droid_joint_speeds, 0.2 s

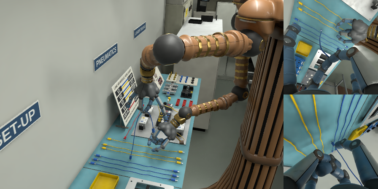R joints 2 -12 -41 96 -9 -39 2, 505 176 87, 59 45 -67, 53 40 74, 0, tips 0 24 142, 30 0 179, 0 -21 104, -30 0 179. L joints 53 96 -115 124 -100 66 -33, 537 232 354, 0 0 -100, -27 -96 0, 0, tips 0 7 163, 115 0 177, 0 -8 163, -116 0 177. Torso joints 655. Base. Camera 252 1447 1071, 22 -87 -44, -97 -26 2

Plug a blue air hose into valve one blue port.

[0.00, 0.00, 0.00, 0.00, 0.00, 0.00, 0.00, 1.00, 0.000, 0.000, 0.000, 0.000, 0.000, 0.000, 0.000, 0.000, 0.000, 0.000, 0.000, 0.000, 0.00, 0.00, 0.00, 0.00, 0.00, 0.00, 0.00, 1.00, 0.000, 0.000, 0.000, 0.000, 0.000, 0.000, 0.000, 0.000, 0.000, 0.000, 0.000, 0.000, 0.000, 0.000, 0.000, 0.00]
